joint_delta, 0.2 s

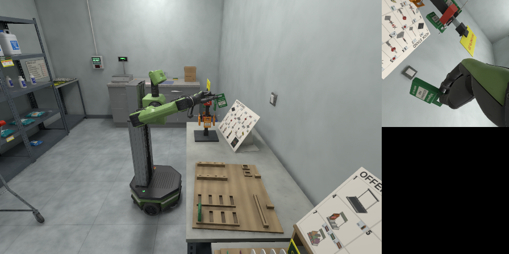R joints 21 101 99 26 17, 539 -391 1259, 98 -4 19, 3 100 5, 0, tips 14 38 124, 24 52 125, 7 51 125, -10 43 56. Torso joints 518. Base. Camera 481 -1553 1579, -7 91 -42, 100 9 1

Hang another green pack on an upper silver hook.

R487523523540537500t499509497i499498499m499493497r500500500 B500500500
